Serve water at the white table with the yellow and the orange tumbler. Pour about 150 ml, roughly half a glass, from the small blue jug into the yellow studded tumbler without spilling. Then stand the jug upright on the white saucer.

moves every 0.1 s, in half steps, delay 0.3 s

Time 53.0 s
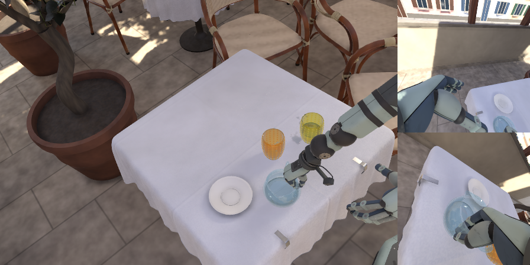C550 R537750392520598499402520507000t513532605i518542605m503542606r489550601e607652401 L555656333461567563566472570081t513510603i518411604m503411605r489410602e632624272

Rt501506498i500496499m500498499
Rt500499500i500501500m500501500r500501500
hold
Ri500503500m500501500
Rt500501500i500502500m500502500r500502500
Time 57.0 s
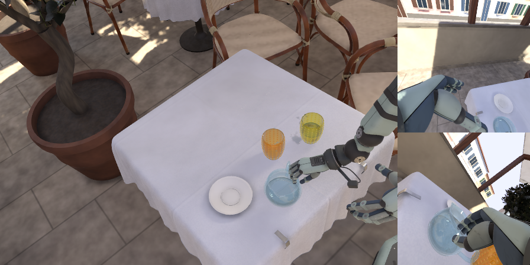C550 R538744393459591500409459501010t513527604i517551605m503550606r489557603e610648405 L555656333461567563566472570081t513510603i518411604m503411605r489410602e632624272

Rt499504500i500501499
Rt499504500
Rt500504500
Rt501504498i500495499m500499499r500498499
Rt501505497i500494498m500498499
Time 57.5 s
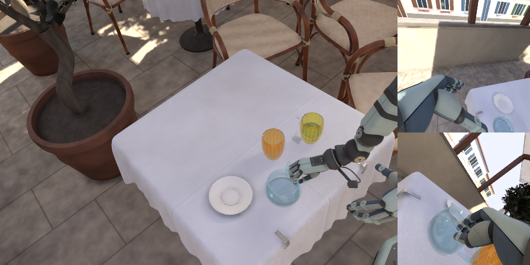C550 R538744393460591500409460501005t513533605i518550605m503551605r489557603e610648405 L555656333461567563566472570081t513510603i518411604m503411605r489410602e632624272

Ri500493499m500497500
Rt500504499m500497500
R503498499
R503494499t500506498
R502488501t500508498i499494498m500498499
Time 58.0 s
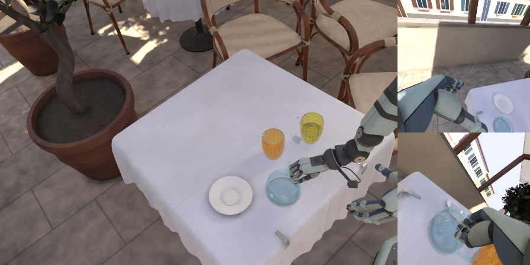C550 R538744393460591500409460501001t513535603i518548606m503550605r489556602e610648405 L555656333461567563566472570081t513510603i518411604m503411605r489410602e632624272

R502478501t500509497i499493498m500497499
R502470501t501510496i499493497
R503464499t501512496i500491497m500496499
R503462499t502512495i500491496m500496498r500499500
R500464500t502513495i500490496m501495498
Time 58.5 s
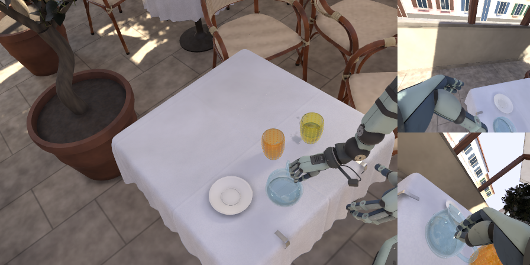C550 R538740393460591500409460502000t512536604i517547606m503549605r489556602e612645405 L555656333461567563566472570081t513510603i518411604m503411605r489410602e632624272

R500472500t502514494i499488495
R503482499
R503488499
hold
hold
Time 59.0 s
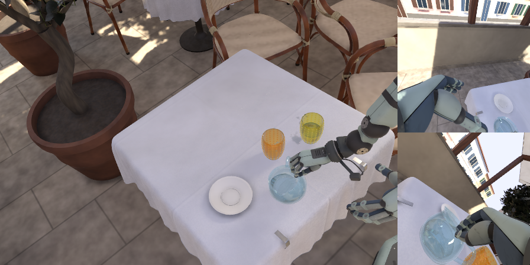C550 R538733393460592500408460501000t513537604i518547606m504549605r489555602e615640405 L555656333461567563566472570081t513510603i518411604m503411605r489410602e632624272

hold
hold
hold
Rm500494497r500499500
hold
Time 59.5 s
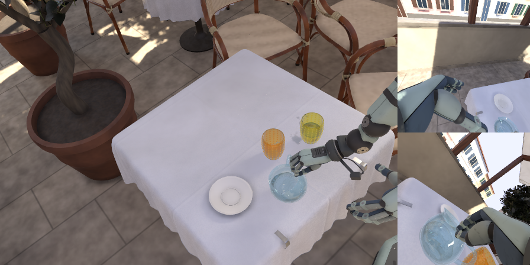C550 R538733393460592500408460501000t513537604i517547606m504549605r489555602e616640405 L555656333461567563566472570081t513510603i518411604m503411605r489410602e632624272

hold
hold
hold
hold
hold
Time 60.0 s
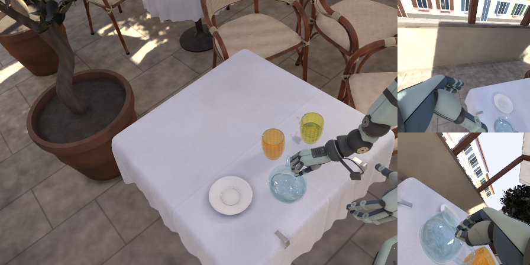C550 R538733393460592500408460501000t513537604i517547606m504549605r489554602e616640405 L555656333461567563566472570081t513510603i518411604m503411605r489410602e632624272

hold
hold
hold
hold
hold
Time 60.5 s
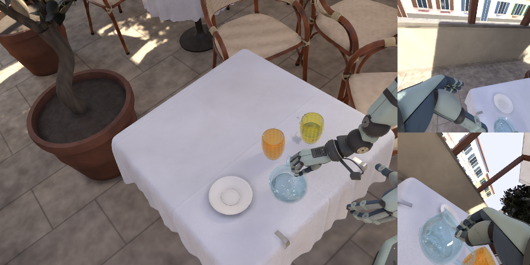C550 R538733393460592500408460501000t513537604i517547606m504548605r489554602e616640405 L555656333461567563566472570081t513510603i518411604m503411605r489410602e632624272

hold
hold
hold
hold
hold
